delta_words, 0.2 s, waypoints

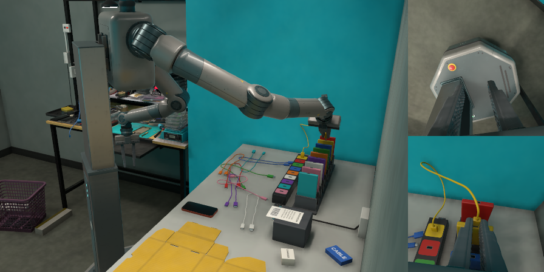R 558 594 1627, 32 68 66, 90 0 -44, 12. L -414 868 1905, 6 97 -23, 97 0 26, 40. Base. Camera 1605, 0 35 94, 100 0 0

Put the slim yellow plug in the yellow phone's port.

R right 1 tipnear 4 tipleft 2 close 12 L right 0 tipaway 0 B500500500
